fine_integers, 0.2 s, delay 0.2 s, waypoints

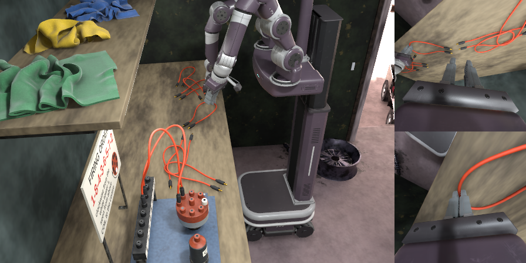R 357 -153 832, 0 0 -100, 72 69 0, 6. L 391 230 1076, 31 -25 -92, 65 76 1, 24. Base. Camera 457 1509 1831, 0 -81 -58, -100 4 -6
35704,-15255,83200,12306,28905,1,638,39068,23044,107599,9522,25842,-1805,2357,0,0,0

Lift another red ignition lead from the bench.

35671,-15184,84519,12236,28903,40,0,39098,23125,107582,9524,25842,-1810,2357,11,-51,1
